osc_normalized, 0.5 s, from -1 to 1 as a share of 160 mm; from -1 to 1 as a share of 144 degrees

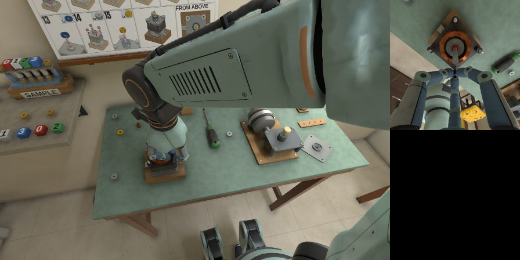R 296 212 131, 0 0 -100, 25 -97 0, 9, tips 0 -12 144, 10 5 144, -12 7 145. Base. Camera 54 195 571, 57 -12 -81, -20 -98 0

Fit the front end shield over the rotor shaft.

[0.097, -0.471, 0.278, 0.000, 0.000, 0.000, 0.44, 0.000, -0.091, 0.020, 0.094, 0.057, 0.028, -0.099, 0.058, 0.026, 0.000, 0.000, 0.000]
